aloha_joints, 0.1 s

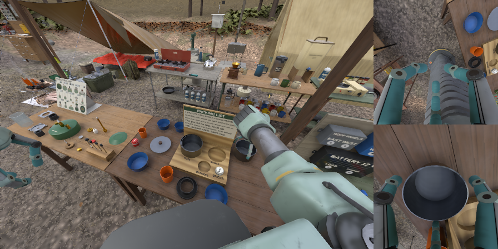R joints 80 15 127 53 58 68 0, 504 -539 81, 0 0 -100, -8 100 0, 142, tips 0 -81 146, 69 40 147, -70 40 147. L joints 120 68 -93 124 -114 131 -19, 353 330 464, 0 0 -100, 86 -50 0, 40, tips 0 28 147, 24 -14 147, -24 -14 147. Torso joints 496. Base. Head -15 42. Camera 107 -21 758, 71 -19 -67, -26 -97 0
[2.091, 1.180, -1.617, 2.157, -1.995, 2.291, -0.338, 0.28, 0.000, 0.028, 0.147, 0.024, -0.014, 0.147, -0.024, -0.014, 0.147, 1.399, 0.259, 2.209, 0.922, 1.013, 1.178, -0.003, 1.00, 0.000, -0.081, 0.146, 0.069, 0.040, 0.147, -0.070, 0.040, 0.147, 0.496, 0.000, 0.000, 0.000, -0.260, 0.735]

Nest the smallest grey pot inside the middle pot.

[2.091, 1.180, -1.617, 2.157, -1.995, 2.291, -0.338, 0.28, 0.000, 0.027, 0.147, 0.024, -0.014, 0.147, -0.024, -0.014, 0.147, 1.399, 0.259, 2.209, 0.923, 1.014, 1.178, -0.004, 0.89, 0.000, -0.068, 0.146, 0.060, 0.035, 0.146, -0.061, 0.035, 0.146, 0.496, 0.000, 0.000, 0.000, -0.260, 0.735]
